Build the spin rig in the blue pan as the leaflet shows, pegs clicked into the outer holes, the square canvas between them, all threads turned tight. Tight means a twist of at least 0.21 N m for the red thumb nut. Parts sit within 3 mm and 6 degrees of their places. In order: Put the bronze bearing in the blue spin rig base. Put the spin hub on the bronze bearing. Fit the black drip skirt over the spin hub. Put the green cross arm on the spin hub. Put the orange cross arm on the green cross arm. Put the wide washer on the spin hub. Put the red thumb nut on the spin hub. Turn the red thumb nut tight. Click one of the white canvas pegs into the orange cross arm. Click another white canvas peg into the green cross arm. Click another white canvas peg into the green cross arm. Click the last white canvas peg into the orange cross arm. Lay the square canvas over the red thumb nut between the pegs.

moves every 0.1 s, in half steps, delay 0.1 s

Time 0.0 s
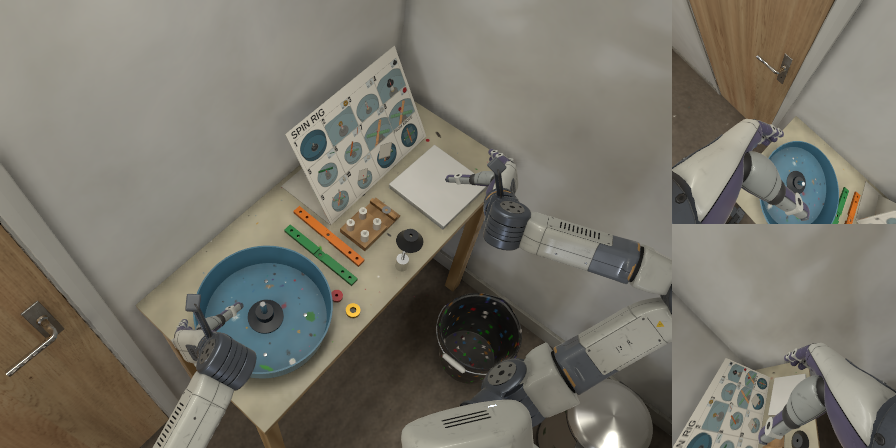C558 R570757446449552568583507556096t515488623i521606624m504606625r487607622l472604602e645731360 L440772371518563575590458514096t515512623i521394624m504394625r487393622l472396602e423750264

hold
R500496500 L500496500
R500484500e500486500 L500484500e500486500
R500470500e500468500 L500470500e500468500
R500458500e500456500 L500456500e500456500
R500448500e498454498 L500448498e502452500
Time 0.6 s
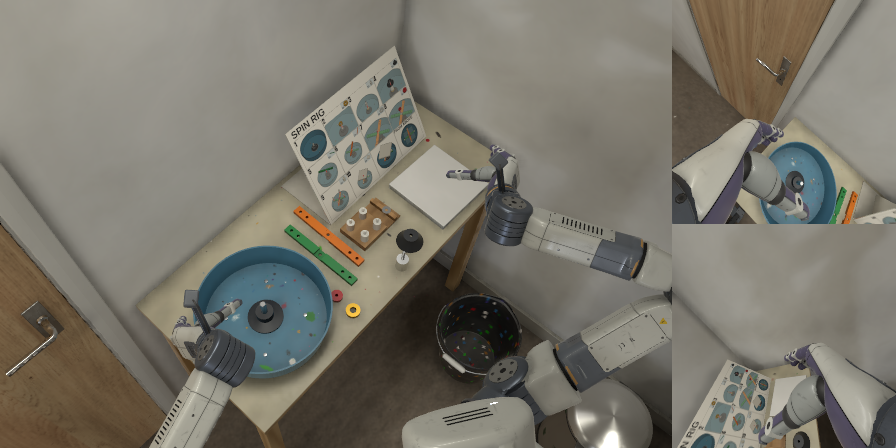C558 R570752446449552568583507556096t515488623i521606624m504606625r487607622l472604602e645728360 L440767371518563575590458514096t515512623i521394624m504394625r487393622l472396602e423746264

R500448500e498456498 L500448500e502454500
R500454500e500458500 L500454500e500458502
R500460500e502460500 L500460500e500460500
R500460500e500460500 L500462500e500460500
R500462500e500460500 L500462500e500460500
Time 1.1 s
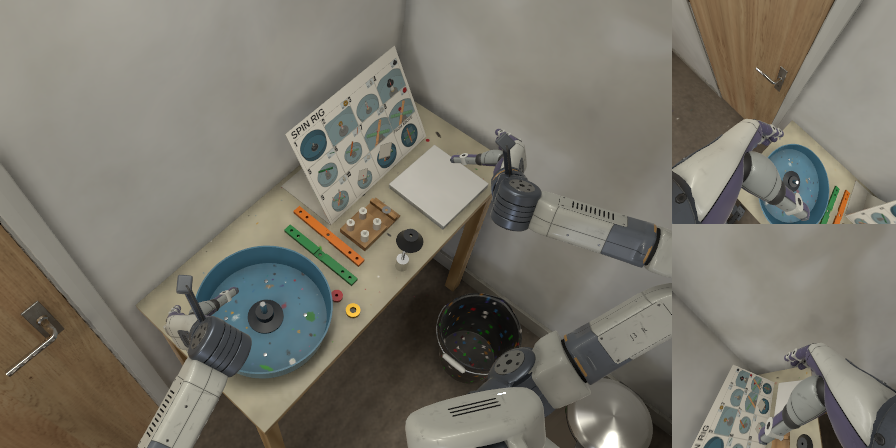C558 R570740446449552568583507556096t515488623i521606624m504606625r487607622l472604602e645716360 L440755371518563575590458514096t515512623i521394624m504394625r487393622l472396602e423735264

R500460500e500458500 L500460500e500460500
R500458500e500458500 L500458500e500458500
R500458500e500458500 L500458500e500458500
R500462500e502458502 L500462500e500458500
R500472500e502462502 L500474500e498464500
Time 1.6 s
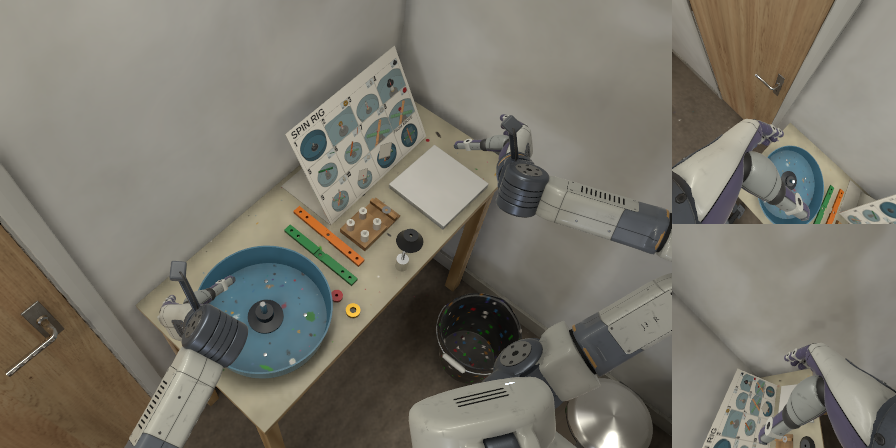C558 R570729446449552568583507556096t515488623i521606624m504606625r487607622l472604602e645705360 L440744371518563575590458514096t515512623i521394624m504394625r487393622l472396602e423724264

Re502478502 L500488500
hold
hold
hold
hold
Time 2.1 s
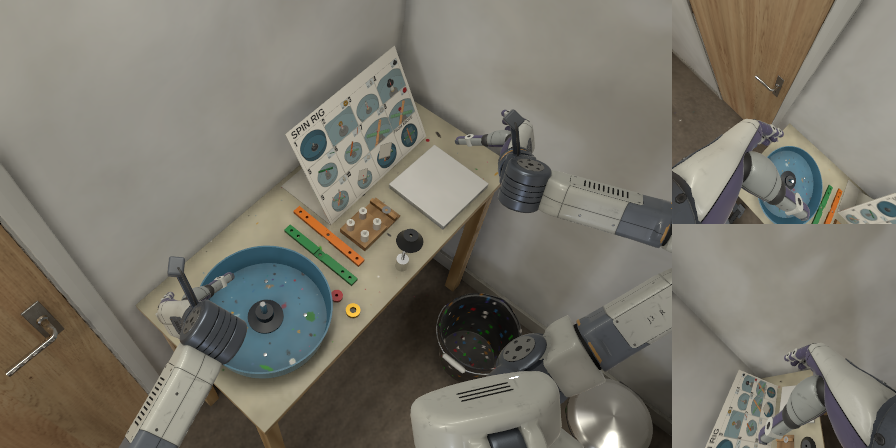C558 R570726446449552568583507556096t515488623i521606624m504606625r487607622l472604602e645700361 L440741371518563575590458514096t515512623i521394624m504394625r487393622l472396602e423719264

hold
Ri499500500m500495500r500499500
Ri497500500m500471496r500482501l500495503
Ri495500500m501446477r501452490l503467506
Ri495500500m502447460r502437461l507440489
Rm502467455r502455449l507442460
Rm501489470r502481459l502469454
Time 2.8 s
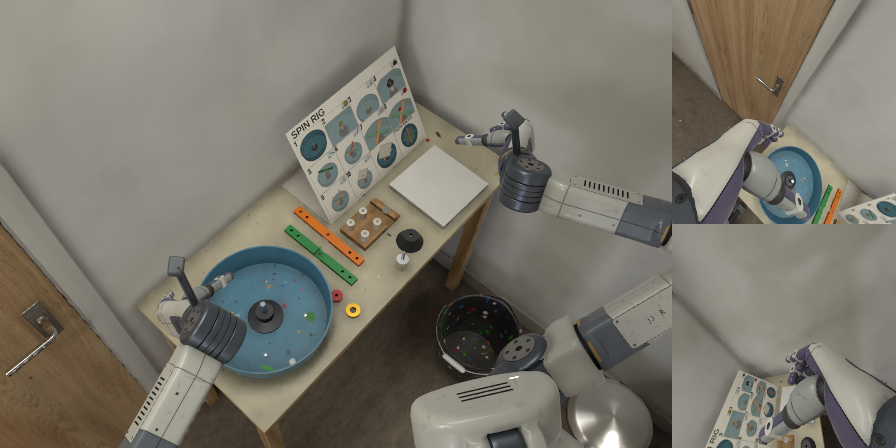C558 R570726446449552568583507556077t515488623i517605624m505555604r488559611l476570608e645700361 L440741371518563575590458514096t515512623i521394624m504394625r487393622l472396602e423719264

Rr501497482l501494468
Rr500499496l501501491
Rr500500495l501500496
hold
R498500500l500500498
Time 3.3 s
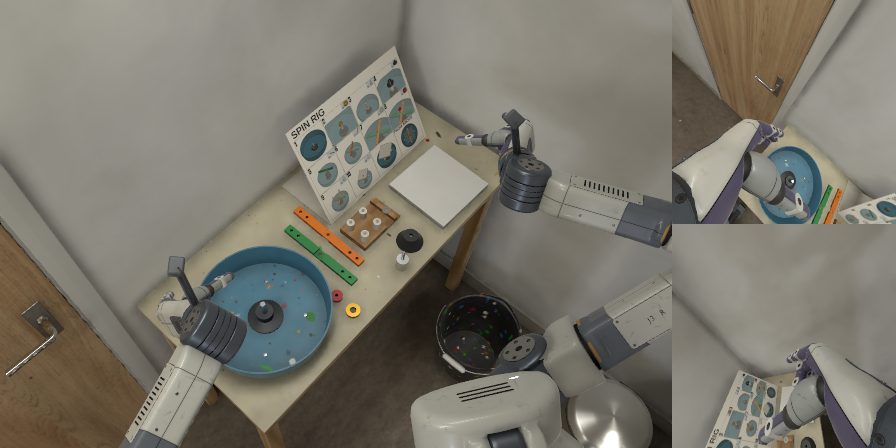C558 R570726446449552568583507556072t515488623i515605624m506544575r490539569l479539562e645700361 L440741371518563575590458514096t515512623i521394624m504394625r487393622l472396602e423719264

R490508500497496505500
R475520501492492511500e499508512
R461532500486488518500e498510520
R447544497481486525500e498514530
R434554492477482532500e498522538
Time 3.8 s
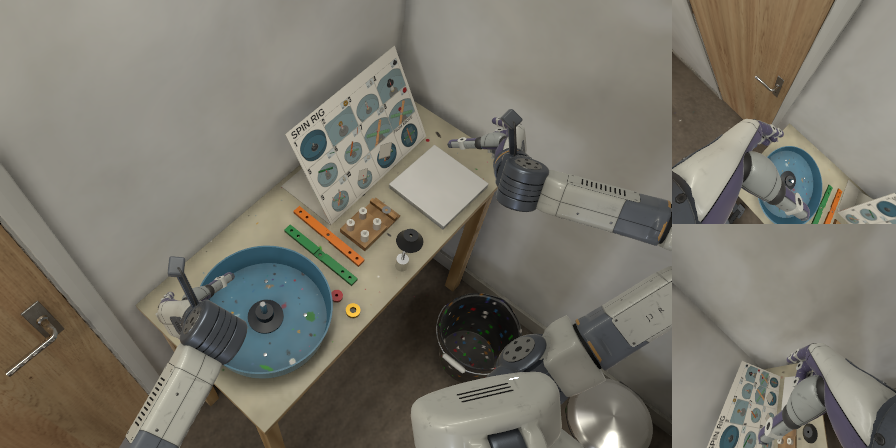C558 R565730446442552563579516559072t515488623i515605624m506544575r490540566l479539560e645702363 L440741371518563575590458514096t515512623i521394624m504394625r487393622l472396602e423719264

R419562487471478539500e496530546
R406564478464478546500e495536552
R398562468456478552500e492542556
R390558459450478561500e492550558
R387548452445480568500e490558559
